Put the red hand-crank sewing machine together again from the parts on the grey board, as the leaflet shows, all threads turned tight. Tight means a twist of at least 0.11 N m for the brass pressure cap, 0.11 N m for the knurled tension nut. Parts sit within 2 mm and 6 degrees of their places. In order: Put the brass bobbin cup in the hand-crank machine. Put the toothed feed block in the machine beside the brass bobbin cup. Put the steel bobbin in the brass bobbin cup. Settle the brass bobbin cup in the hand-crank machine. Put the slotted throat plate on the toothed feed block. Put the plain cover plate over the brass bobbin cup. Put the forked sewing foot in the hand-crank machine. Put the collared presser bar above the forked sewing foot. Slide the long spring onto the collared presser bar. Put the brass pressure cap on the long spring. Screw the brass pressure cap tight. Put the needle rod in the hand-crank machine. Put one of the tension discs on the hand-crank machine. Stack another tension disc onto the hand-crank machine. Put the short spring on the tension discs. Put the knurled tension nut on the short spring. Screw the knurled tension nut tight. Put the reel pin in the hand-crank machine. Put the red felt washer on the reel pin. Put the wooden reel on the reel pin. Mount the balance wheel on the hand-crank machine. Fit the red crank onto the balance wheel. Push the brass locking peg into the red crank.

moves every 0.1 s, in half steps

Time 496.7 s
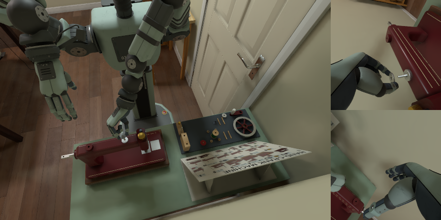C557 R442591321500600500526501403080t513490603i518589604m503590605r489590602e378549375 L463644318524583449587505550010t513478604i513446606m505463560r492466553e508551386

hold
L501502502
L501506504
L501508504
L501510504
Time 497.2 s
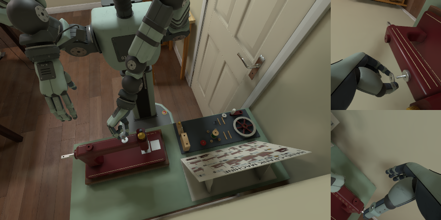C557 R442591320500600501526501403080t513490603i518589604m503590605r489590602e378549375 L463645319524583449587505550010t513478604i513446606m505463560r492466553e508552385

L502508503499500503500
L502506503
L501504502
L501504502
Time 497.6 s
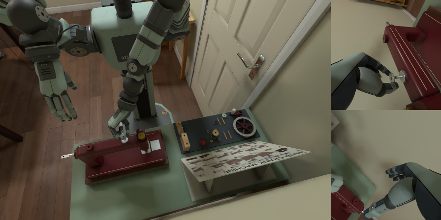C557 R442591320500600501526501403080t513490603i518589604m503590605r489590602e378549375 L463647319523583449587506550010t513478604i513446606m505463560r492466553e508553384

L499502503
L501502504
L502504503
L502504503
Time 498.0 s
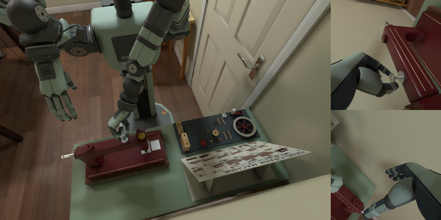C557 R442591321500600500526501403080t513490603i518589604m503590605r489590602e378549375 L463648319523583449587506550010t512478604i513446606m505463560r492466553e507553384

L501502502
hold
hold
hold
L502502503
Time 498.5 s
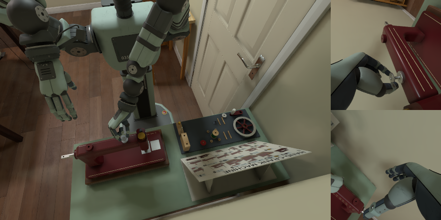C557 R442591321500600501526501403080t513490603i518589604m503590605r489590602e378549375 L463648318523583449587506550010t512478604i513446606m505463560r492466553e507554383

L502506503
L502508503499500498500
L502508503e502510489
L501508504e512512485
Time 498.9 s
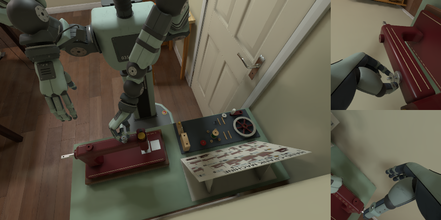C557 R442591321500600500526501403080t513490603i518589604m503590605r489590602e378549375 L463650319524583449587505550010t512478604i513446606m505463560r492466553e507555382

L502508503e513514484
L502506503e511512488
L502502503
hold
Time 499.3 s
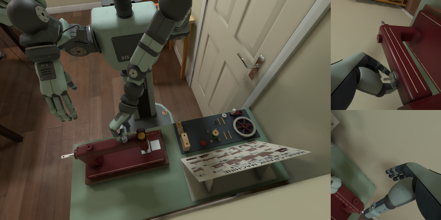C557 R442591320500600501526501403080t513490603i518589604m503590605r489590602e378549375 L463652319524583449587506550010t512477604i513446606m505463560r492466553e509557380

hold
hold
hold
Lt500498500i500502500
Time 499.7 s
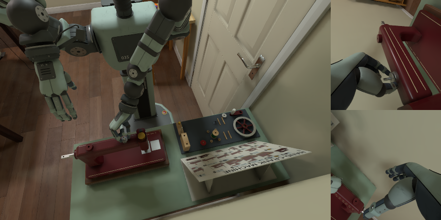C557 R442591320500600501526501403080t513490603i518589604m503590605r489590602e378549375 L463652319524583449587506550010t512477604i513446606m505463560r492466553e509557380

Lt501500500i500501500
Lt500501500i500499500
Lt500501500
Lt500501500i500499500
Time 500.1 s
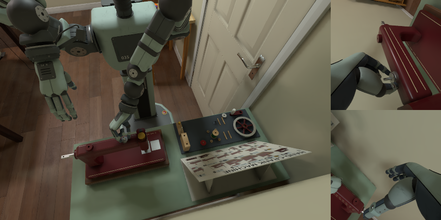C557 R442591321500600500526501403080t513490603i518589604m503590605r489590602e378549375 L463652319524583449587506550012t512479605i513445606m505463560r492466553e509557380

Lt500502500i500498500
Lt500505500i500495500
Li500494500m500500501r500500501
Lt500503500m500500502r500500502
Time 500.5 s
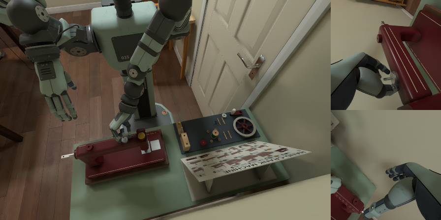C557 R442591321500600500526501403080t513490603i518589604m503590605r489590602e378549375 L463652319524583449587506550017t512482605i513441606m505463560r492466553e509557380

hold
Lm500500502
Lr500500501
L501494502
L501484502
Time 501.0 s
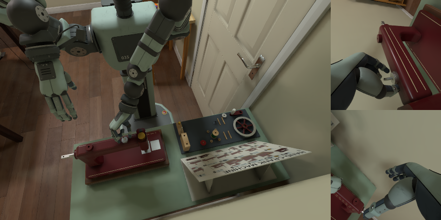C557 R442591320500600501526501403080t513490603i518589604m503590605r489590602e378549375 L463651319524583449587505550020t512483605i513438606m505464562r492466555e509557380

L501476504
L501470504
L501472502
hold
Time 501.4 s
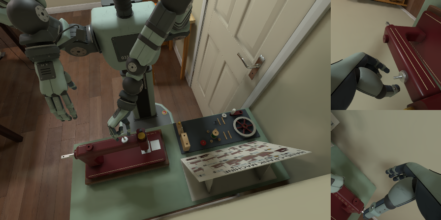C557 R442591321500600500526501403080t513490603i518589604m503590605r489590602e378549375 L463646319524583449587505550020t512483605i513438606m505464562r492466555e510553383

L501496502
hold
hold
Lt500501500i500499500
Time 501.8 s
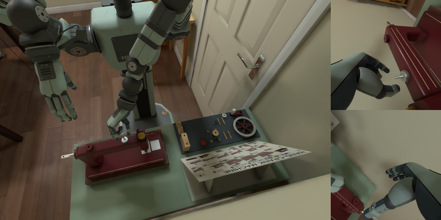C557 R442591320500600501526501403080t513490603i518589604m503590605r489590602e378549375 L463646319524583449587506550020t512483605i513438606m505464562r492466555e510553383

Lt500506501i501492501m499499510
Lt500516501i503483501m499491527
Lt500523500i506477499m499467540
Lt501522498i505482498m500450533
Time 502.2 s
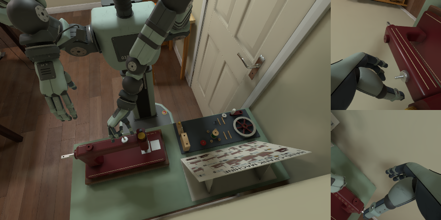C557 R442591321500600500526501403080t513490603i518589604m503590605r489590602e378549375 L463646319524583449587506550056t512501606i517418606m504447597r492466555e510553383

Li505489497m501460516
Lm501476502
Lt500502499m501489499
hold
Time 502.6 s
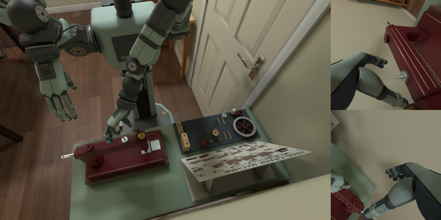C557 R442591321500600501526501403080t513490603i518589604m503590605r489590602e378549375 L463646319524583449587506550081t513510603i520414605m505412605r492466555e510553383

L509488506t500497501i500502500m500506500
L518470509t500494501i500505500m500512500
L532456515501498502500t500491501i500508499m500512500
L549450520502494503500t500489500i500506498m500510500
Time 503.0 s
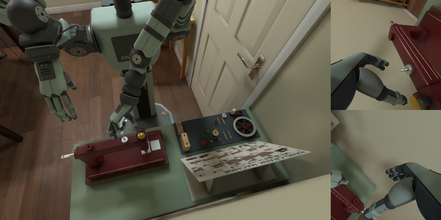C557 R442591320500600501526501403080t513490603i518589604m503590605r489590602e378549375 L468639321524583450586506551068t513503604i520423607m505423605r492466555e515549387

L564460524505490504500t499489500i500504498m500510500
L575478529506486506500t499489500i500504499m500511500
L562492524504488507500t500488500i500507500m500511500
L529498512t500488500i500510500m500505500
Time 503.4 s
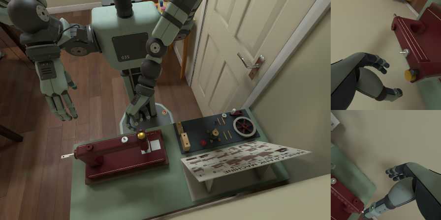C557 R442591321500600500526500403080t513490603i518589604m503590605r489590602e378549375 L481635326524586454581508558045t513490604i520429605m505435605r492466555e526545395

Lt500496500i500510500m500504500
Lt500497500i500505500
Lt500501500i501500500m500501500
Lt500498500i500499500m500501500r500500499
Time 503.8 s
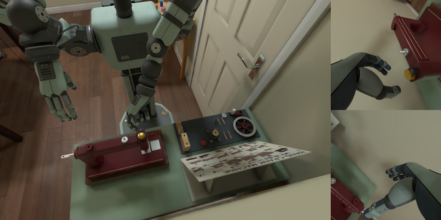C557 R442591320500600501526501403080t513490603i518589604m503590605r489590602e378549375 L481635326524586455581508558037t513486604i520435605m505438605r492466555e527545396

L502498503t500499500i500502500r500500501
L504498502i500501500r500500501
L507496500501498502500t500497500i500502500m500501500r500500499e517506496
L514494496501498504500t500499500m501500500r500500499e528510496
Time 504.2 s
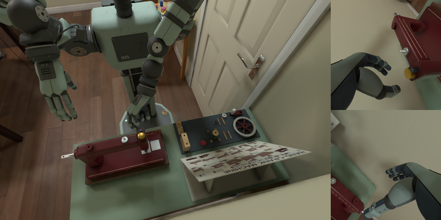C557 R442591321500600500526500403080t513490603i518589604m503590605r489590602e378549375 L482634325524586455581508559034t513484604i520437605m505438605r492466555e528545395

L522492493499496506500t500497500i500502500m500501500e537512497
L531492492500494507500t500499500i500501500m500499500r500500501e545516496
L537490490501492509500e555520499
L547492488499492510500m500499500e563526501
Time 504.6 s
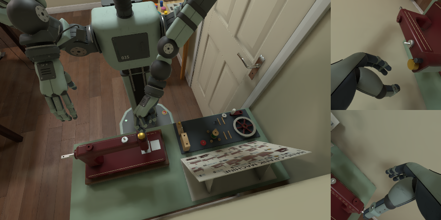C557 R442591321500600500526501403080t513490603i518589604m503590605r489590602e378549375 L489633323521588456577513562032t513483604i520438605m505438605r492466556e538548395

L556496487501490512500e573532504
L564500488502488513500e578540508
L575506491503486512500e584548514
L585512494503484512500e585556520
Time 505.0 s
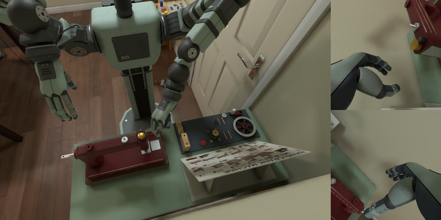C557 R442591320500600500526501403080t513490603i518589604m503590605r489590602e378549375 L504634320516590460569519570032t513483604i520438605m505438605r492466556e555557398

L593520498504482514500e583564527
L597530505506480513500e581570535
L603540513508478512500e575576541
L605548521509478511500e569578550
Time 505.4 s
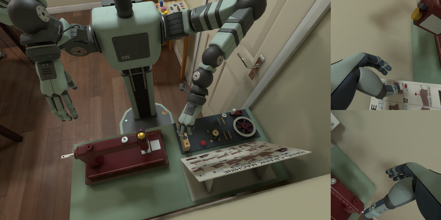C557 R442591321500600501526501403080t513490603i518589604m503590605r489590602e378549375 L527642322513594467555521581032t513483604i520438605m505438605r492466556e574572406

L605556531509478511500e560578558
L600562542511478509500e549576563
L596568551512478511500e541576569
L588570557514478510500e532570573
